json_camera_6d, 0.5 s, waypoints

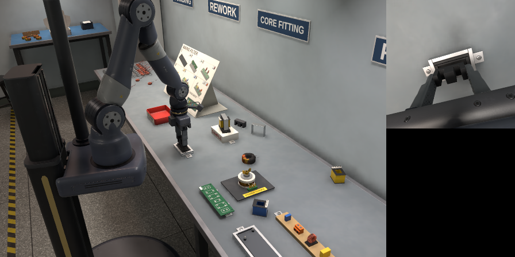R -47 45 1457, 6 88 47, 42 41 -81, 54. Base. Camera 771, -6 -88 -47
{"arm": {"position": [-0.047, 0.045, 1.457], "rotation": [0.906, -0.245, 0.345, 0.419, 0.407, -0.812], "gripper": 0.054}, "base": [0.000, 0.000, 0.000]}

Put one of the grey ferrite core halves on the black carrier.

{"arm": {"position": [-0.043, 0.056, 1.456], "rotation": [0.906, -0.245, 0.345, 0.419, 0.407, -0.812], "gripper": 0.045}, "base": [0.000, 0.000, 0.000]}
